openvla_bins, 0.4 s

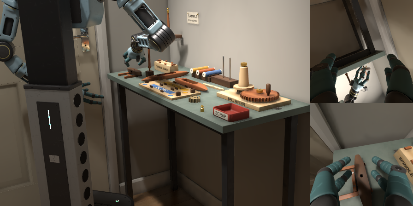R -114 -223 2281, -19 38 90, 96 -13 25, 47, tips 19 -32 131, 19 31 131, -19 31 131, -19 -31 131. L -314 -50 2195, 72 -3 69, -60 -53 60, 112, tips 19 66 131, 19 -66 131, -19 -66 131, -19 66 131. Base. Camera 1307, -5 -96 -29

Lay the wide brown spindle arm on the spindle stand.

129 135 131 128 128 128 107 128 128 128 128 128 128 128 128 128 128 128 128 128 128 128 128 128 128 255 128 128 128 128 128 128 128 128 128 128 128 128 128 128 128
